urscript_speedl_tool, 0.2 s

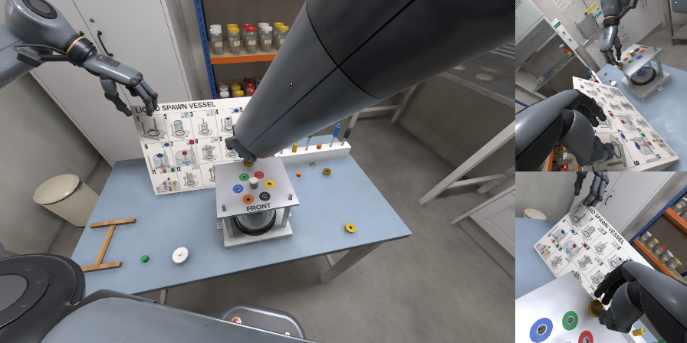R -28 326 349, -2 100 4, -47 -5 88, 13, tips 4 33 121, 25 65 126, 6 60 123, -13 42 57. L -330 258 462, 0 100 0, -99 0 -16, 40, tips 16 -18 123, 26 -75 125, 6 -75 125, -13 -40 67. Base. Head 10 48. Camera 540, 0 74 67, 100 0 0

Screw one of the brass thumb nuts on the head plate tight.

speedl(in_tool([-0.003, -0.002, 0.001, -0.01, 0.01, -0.03]), a=5) # right
rq_move(167) # right
set_thumb([0.032, -0.040, 0.008]) # right
set_index([0.003, 0.028, -0.003]) # right
set_middle([0.000, 0.039, 0.005]) # right
set_ring([0.000, -0.004, 0.017]) # right
speedl(in_tool([-0.001, -0.007, -0.001, 0.00, 0.00, 0.00]), a=5) # left
rq_move(148) # left
set_thumb([0.000, 0.000, 0.000]) # left
set_index([0.000, 0.000, 0.000]) # left
set_middle([0.000, 0.000, 0.000]) # left
set_ring([0.000, 0.000, 0.000]) # left
set_base([0.000, 0.000, 0.00])
set_head([0.00, 0.00])
